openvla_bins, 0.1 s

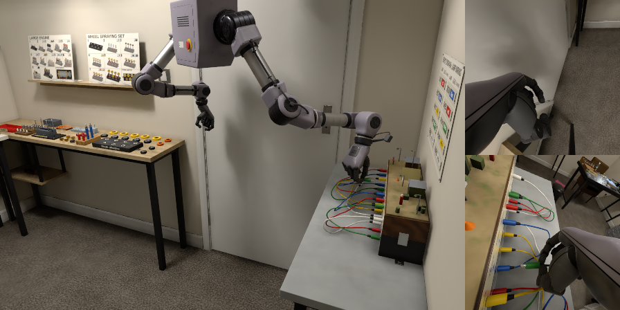R 483 98 1242, 29 86 43, -78 47 -42, 0, tips 14 37 108, 21 51 110, 5 45 64, -12 42 57, -28 40 52. L -167 -140 1818, -41 90 12, -78 -29 -55, 11, tips 15 -28 108, 22 -64 110, 5 -44 74, -11 -40 66, -27 -38 59. Base. Camera 646, -3 -93 -35

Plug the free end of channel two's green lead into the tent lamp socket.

135 130 125 128 128 128 0 128 129 128 128 127 128 128 128 128 128 128 128 128 128 127 128 128 128 128 128 128 28 128 128 128 128 128 128 128 128 128 128 128 128 128 128 128 128 128 128
